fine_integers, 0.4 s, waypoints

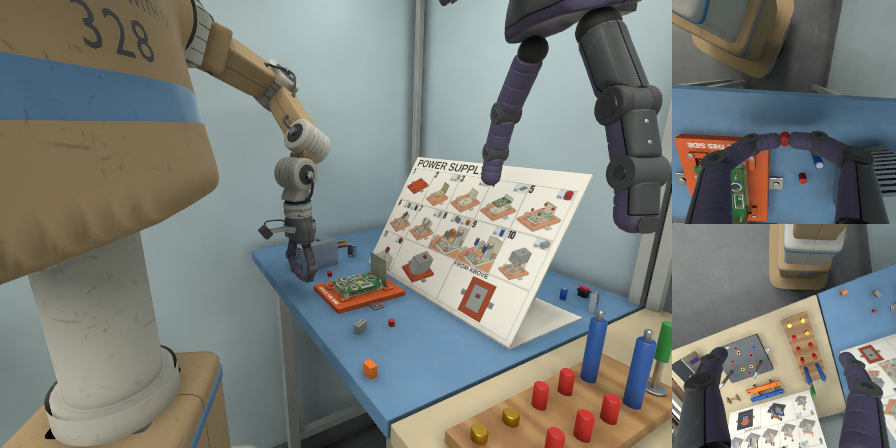R 393 -114 309, 0 0 -100, 0 100 0, 126, tips 0 -74 146, 0 74 147. L 195 378 23, 0 0 -100, -48 87 0, 7, tips 0 13 129, 0 -11 130. Base. Camera 238 -349 350, 5 96 -27, 100 -6 -3
39292,-11418,30900,0,-31396,37,12610,0,-7439,14612,0,7363,14674,19484,37775,2251,-7857,30395,-21,662,0,1266,12910,0,-1056,12956,0,0,0

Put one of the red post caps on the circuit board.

39359,-11436,30880,0,-31395,35,12610,0,-7436,14613,0,7361,14675,31557,35094,7300,-8138,30332,41,0,0,921,12732,0,-476,12645,-8,-4,1
